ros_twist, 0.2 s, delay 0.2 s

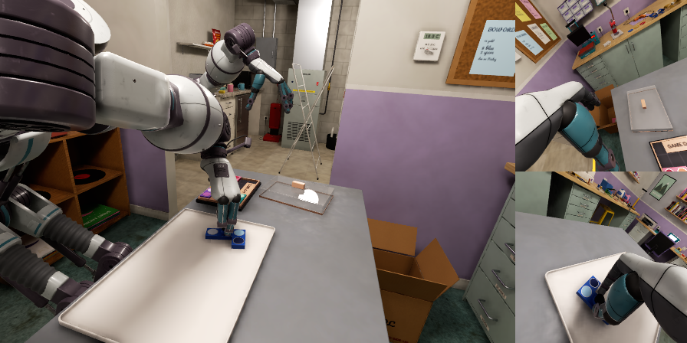R 634 -169 39, 0 0 -100, 32 -95 0, 9, tips 21 35 153, 24 75 154, 9 54 90. L 720 254 283, 0 0 -100, -100 0 0, 119, tips 22 14 152, 30 -130 154, 6 -130 154. Camera 718 -738 412, -2 93 -36, 100 5 6

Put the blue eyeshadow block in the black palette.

right_twist: {linear: {x: -0.001, y: 0.003, z: 0.063}, angular: {x: 0.00, y: 0.00, z: 0.00}}
right_gripper: {position: 0.000}
right_thumb: {thumb_x: 0.000, thumb_y: 0.000, thumb_z: 0.000}
right_index: {index_x: 0.000, index_y: 0.000, index_z: 0.000}
right_middle: {middle_x: 0.000, middle_y: 0.000, middle_z: -0.013}
left_twist: {linear: {x: 0.000, y: 0.000, z: 0.000}, angular: {x: 0.00, y: 0.00, z: 0.00}}
left_gripper: {position: 0.119}
left_thumb: {thumb_x: 0.000, thumb_y: 0.000, thumb_z: 0.000}
left_index: {index_x: 0.000, index_y: 0.000, index_z: 0.000}
left_middle: {middle_x: 0.000, middle_y: 0.000, middle_z: 0.000}
